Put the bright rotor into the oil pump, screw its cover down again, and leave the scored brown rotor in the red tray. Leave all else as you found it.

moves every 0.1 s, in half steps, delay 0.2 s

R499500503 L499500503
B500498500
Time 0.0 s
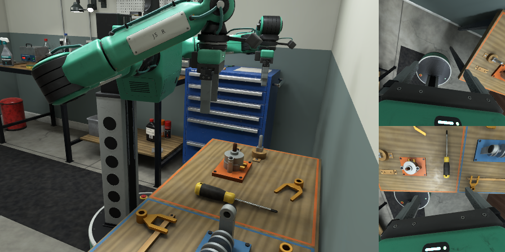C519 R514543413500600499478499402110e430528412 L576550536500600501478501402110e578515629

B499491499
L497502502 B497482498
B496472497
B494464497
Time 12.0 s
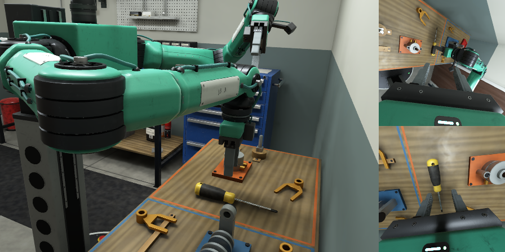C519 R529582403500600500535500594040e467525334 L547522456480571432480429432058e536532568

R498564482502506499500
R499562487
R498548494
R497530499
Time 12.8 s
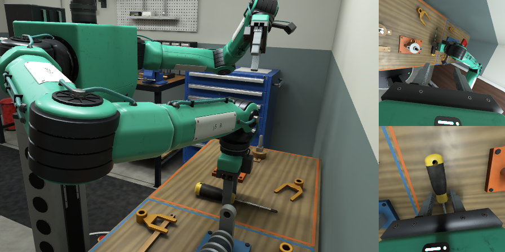C519 R529600399500600500539500592040e465533333 L547522456480571432480430432058e536532568

hold
hold
hold
hold
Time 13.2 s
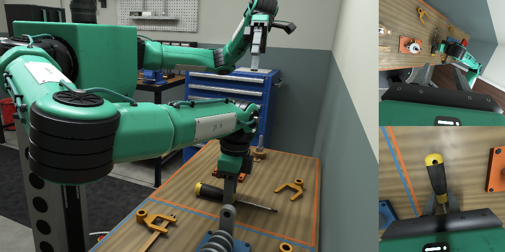C519 R529600399500600500539500592026e465533333 L547522456480571432480430432058e536532568

hold
R498486501
R497468499e503482501
R497442499e502470499
R498422501e502464499
R499406506e507460503
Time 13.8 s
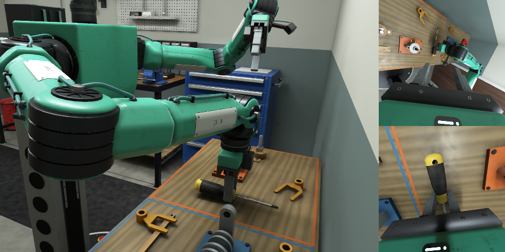C519 R529594399500600500539500592026e464530333 L547522456480571432480429432058e536532568

R501398509500502500500e509454506 Le501504497
R505394516502510499500
R509396525509522499500
R512410537522544498500
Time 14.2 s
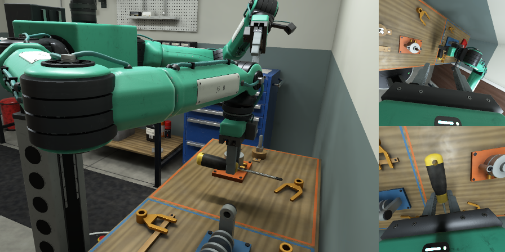C519 R529574401501600501542499591026e465521333 L547522456480571432480429432058e536532568

R517424549534564497500e497486499
R520442558544580503500e497500499 Le500500500
R521454567549586509500e499510498
R521462574553586516500
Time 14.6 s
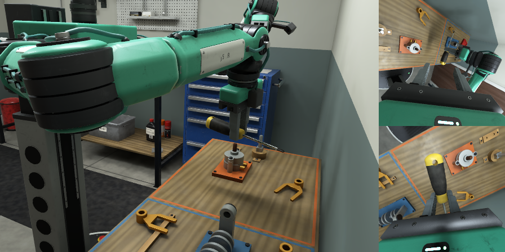C519 R533558410506597522575481563026e465517334 L547522456480571432480430432058e537532568

R521468579554584522500
R520472577556578528500
R517474572554570532500e507528503
R514480555542552528500e507516503
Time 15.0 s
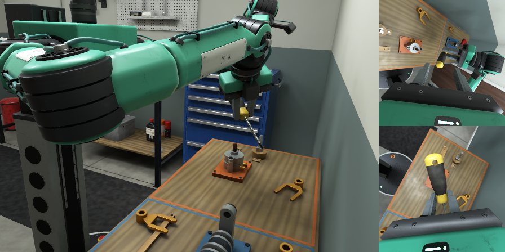C519 R538551426515585551598482501026e466522334 L547522456480571432480430432058e536532569

R508486535529532520500
R502492518515516509500
hold
hold
